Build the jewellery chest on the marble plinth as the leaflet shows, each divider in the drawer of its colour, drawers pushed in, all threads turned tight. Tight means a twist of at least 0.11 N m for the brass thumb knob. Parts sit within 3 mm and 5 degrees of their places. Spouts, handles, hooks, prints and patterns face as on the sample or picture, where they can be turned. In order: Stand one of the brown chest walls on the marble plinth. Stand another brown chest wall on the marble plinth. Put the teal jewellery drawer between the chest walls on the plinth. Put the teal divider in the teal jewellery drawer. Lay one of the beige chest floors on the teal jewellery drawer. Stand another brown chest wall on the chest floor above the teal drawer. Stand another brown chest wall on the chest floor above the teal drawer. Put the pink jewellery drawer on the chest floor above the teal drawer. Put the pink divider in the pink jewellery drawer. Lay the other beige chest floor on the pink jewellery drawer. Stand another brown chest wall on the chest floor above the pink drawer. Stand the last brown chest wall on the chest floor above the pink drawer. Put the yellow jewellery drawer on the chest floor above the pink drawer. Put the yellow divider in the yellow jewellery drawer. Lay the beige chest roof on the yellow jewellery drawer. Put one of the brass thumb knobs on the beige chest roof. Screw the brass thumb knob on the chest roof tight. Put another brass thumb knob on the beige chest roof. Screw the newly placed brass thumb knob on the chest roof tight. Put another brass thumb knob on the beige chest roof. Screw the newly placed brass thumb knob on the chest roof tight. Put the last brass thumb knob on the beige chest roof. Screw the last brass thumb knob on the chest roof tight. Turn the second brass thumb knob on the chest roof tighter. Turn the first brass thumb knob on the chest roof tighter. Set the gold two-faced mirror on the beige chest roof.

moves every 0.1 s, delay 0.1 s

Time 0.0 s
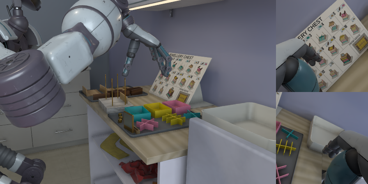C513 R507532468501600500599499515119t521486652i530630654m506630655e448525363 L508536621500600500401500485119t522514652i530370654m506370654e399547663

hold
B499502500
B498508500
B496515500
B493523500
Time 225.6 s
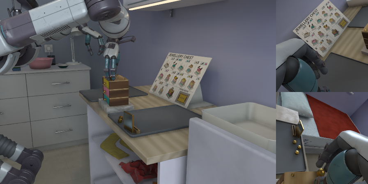C513 R468551553496600498482497402021t522537653i534578654m509579654e468473475 L432530650506600500400506508028t522466653i534417655m509418654e307519700

R500499501500502500500
R500499500500502500500t500505500i500495500m500494500
R500499499500503500500t499500500i500498500m500499500
R500500500500505500500t500505498i499496498m500497498e499497501
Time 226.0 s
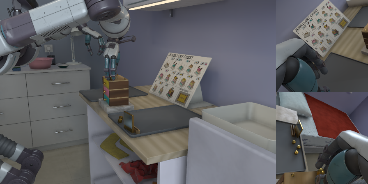C513 R468550553496600498479497402012t522542653i534575655m509574655e468473475 L432530650506600500400506508028t522466653i534417655m509418654e307519700

R501500500500507500500t501513496i498493498m500494497
R501500500500514500500t502520493i498490496m500491495
R501500499500523500500t502520493i498490497m499491496e500501495
R501500499500538500500t502514495i499492497m500493497
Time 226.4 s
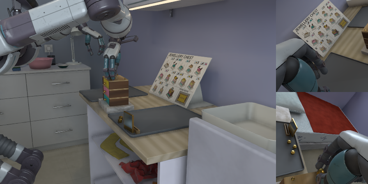C513 R468551553496600499465497406007t521545652i534573654m509572653e468472475 L432530650506600500400506508028t522466653i534417655m509418654e307518700

R501499498500552500500t502513496m500494498e499502477
R501499497501560501500t502515495i498491497m500493497e497502465
R501499497501561500500t502517494i498490497m499492497e494500456
R500499497501561500500t503519493i498489496m499491496e490498449
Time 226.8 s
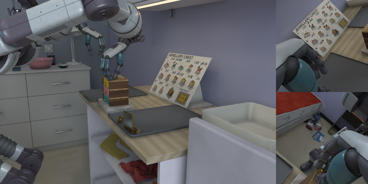C513 R469551553497600502411498454007t521545652i534573654m509572653e467473466 L432530650506600499401506508028t522466653i534417655m509418654e307519700

R500499497501561501500e485495443
R499499497502561501500i498490497m500493497e480493440
R499499498502561500500t503518494e474488439
R498499498501562500500e468480443
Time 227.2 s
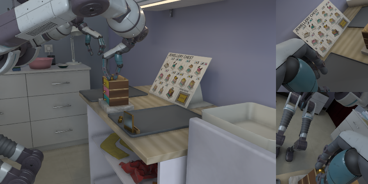C513 R469551552500600504412498547006t521546652i534573654m509571653e459469440 L433530650506600499401506508028t522466653i534417655m509418654e307519700

R498499498501560500500t502517494
R498499499502553499500t502515495i498491497m500494498e467476461
R498499499502544499500
R498499499502537499500t502513496i498492497m500495498e473468488
